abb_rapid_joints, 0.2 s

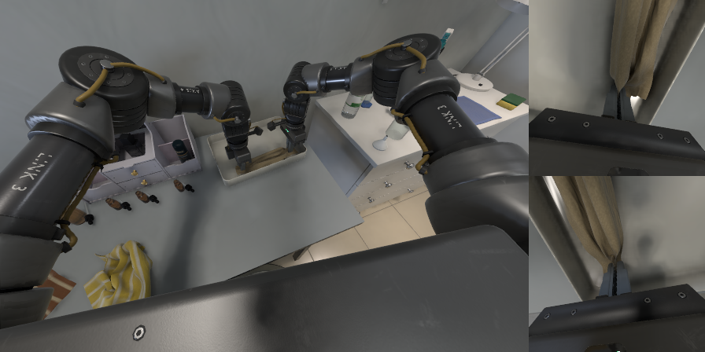R joints 96 19 -118 75 -66 12 44, 607 -215 18, 0 0 -100, 97 24 0, 3. L joints 98 -8 -121 73 -61 17 96, 550 -8 19, 0 0 -100, -97 -23 0, 3. Torso joints 628. Base. Head -11 55. Camera 120 -14 563, 56 -11 -82, -19 -98 0
T_ROB_R: MoveAbsJ [96.1,19.0,-118.0,75.2,-66.1,11.9,43.6], vmax, fine, tool0;
T_ROB_R: g_MoveTo 3.4;
T_ROB_L: MoveAbsJ [98.2,-7.7,-121.3,72.8,-60.8,17.0,96.1], vmax, fine, tool0;
T_ROB_L: g_MoveTo 2.7;
Set_torso [628.3];
Set_base [0.0,0.0,0.0];
Set_head [-10.8,55.4];

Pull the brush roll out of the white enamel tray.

T_ROB_R: MoveAbsJ [96.0,19.0,-118.1,75.0,-66.0,11.9,43.5], vmax, fine, tool0;
T_ROB_R: g_MoveTo 0.0;
T_ROB_L: MoveAbsJ [98.1,-7.8,-121.4,72.7,-60.8,17.0,96.0], vmax, fine, tool0;
T_ROB_L: g_MoveTo 0.0;
